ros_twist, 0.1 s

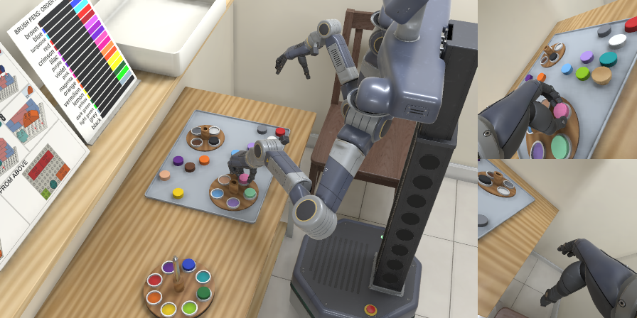R 402 -342 118, 0 0 -100, 100 0 0, 96, tips 15 -12 123, 21 106 124, 4 106 125, -13 107 122, -28 104 102. L 436 161 35, 0 0 -100, -87 50 0, 28, tips 16 -26 124, 24 -69 125, 6 -69 125, -10 -43 56, -22 -42 51. Base. Camera 63 1384 1357, 22 -68 -70, -95 -31 0

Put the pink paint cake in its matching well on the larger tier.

right_twist: {linear: {x: 0.000, y: 0.000, z: 0.000}, angular: {x: 0.00, y: 0.00, z: 0.00}}
right_gripper: {position: 0.096}
right_thumb: {thumb_x: 0.000, thumb_y: 0.000, thumb_z: 0.000}
right_index: {index_x: 0.000, index_y: 0.000, index_z: 0.000}
right_middle: {middle_x: 0.000, middle_y: 0.000, middle_z: 0.000}
right_ring: {ring_x: 0.000, ring_y: 0.000, ring_z: 0.000}
right_little: {little_x: 0.000, little_y: 0.000, little_z: 0.000}
left_twist: {linear: {x: 0.000, y: 0.000, z: -0.003}, angular: {x: 0.00, y: 0.00, z: 0.00}}
left_gripper: {position: 0.031}
left_thumb: {thumb_x: 0.000, thumb_y: 0.015, thumb_z: 0.002}
left_index: {index_x: -0.001, index_y: -0.012, index_z: 0.001}
left_middle: {middle_x: 0.003, middle_y: -0.011, middle_z: 0.001}
left_ring: {ring_x: 0.000, ring_y: 0.000, ring_z: 0.000}
left_little: {little_x: 0.000, little_y: 0.000, little_z: 0.000}
cmd_vel: {linear: {x: 0.000, y: 0.000}, angular: {z: 0.00}}
